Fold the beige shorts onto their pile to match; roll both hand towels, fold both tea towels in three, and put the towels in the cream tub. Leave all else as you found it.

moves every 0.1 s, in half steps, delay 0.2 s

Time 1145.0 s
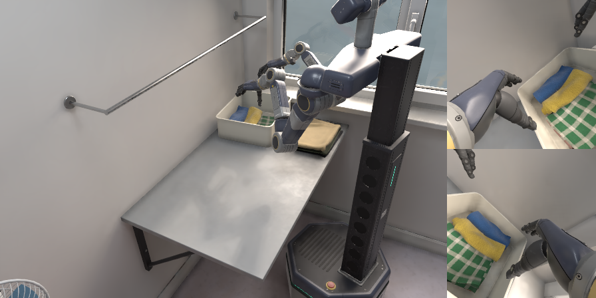C534 R548701715474596508406473523096t515488623i521604625m504606626r487607622l472604602e622707661 L518701660483596524574529439096t515512623i521398625m504394625r487393622l472396602e549714576

R558472485503506510500 L513472419502504511500
R561472485502506511500 L514474413501504509500
R564474483501506509500 L516476408502504508500
R566476482502506508500 L516478403502504508500
R569480483502506508500 L515480399502504508500
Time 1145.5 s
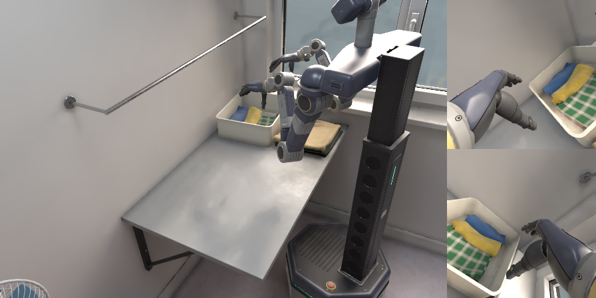C534 R564693712466593512411464528096t515488623i521604625m504606626r487607622l472604602e629712657 L521693638475593528568537437096t515512623i521398625m504394625r487393622l472396602e553719565

R567482484501506509500 L515482401502504508500
R542488489 L511490438
R513496495
L497500499498500501500
hold
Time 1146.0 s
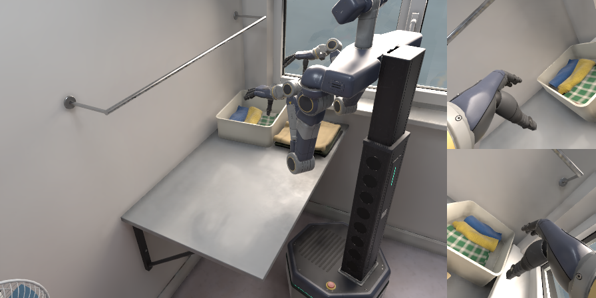C534 R579689709460590515415457532096t515488623i521604625m504606626r487607622l472604602e634715653 L525688616470590531564543436096t515512623i521398625m504394625r487393622l472396602e562723552

L501500497
hold
hold
R502498499
L500500500
